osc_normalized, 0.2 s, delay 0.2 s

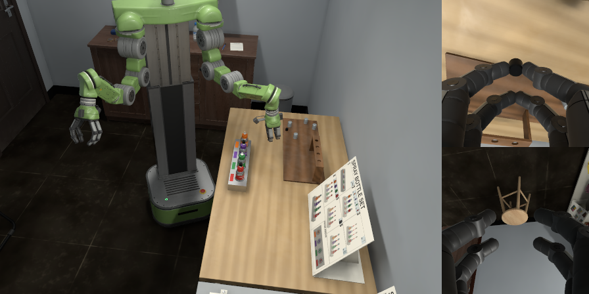R 522 -469 289, 43 -26 -87, 52 85 0, 40, tips 18 -28 146, 18 28 147, -18 28 146, -18 -28 146. L 565 380 155, 0 16 -99, -99 17 2, 10, tips 18 13 146, 18 -13 146, -18 -5 145, -18 6 145. Base. Camera 1798 -293 1254, -72 24 -65, 30 95 2

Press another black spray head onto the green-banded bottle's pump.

[0.000, -0.002, -0.001, 0.000, 0.000, 0.000, 0.36, 0.000, 0.000, 0.000, 0.000, 0.000, 0.000, 0.000, 0.000, 0.000, 0.000, 0.000, 0.000, 0.119, -0.300, 0.016, -0.003, 0.002, -0.359, 1.00, 0.000, 0.000, 0.000, 0.000, 0.000, 0.000, 0.000, 0.000, 0.000, 0.000, 0.000, 0.000, 0.000, 0.000, 0.000]
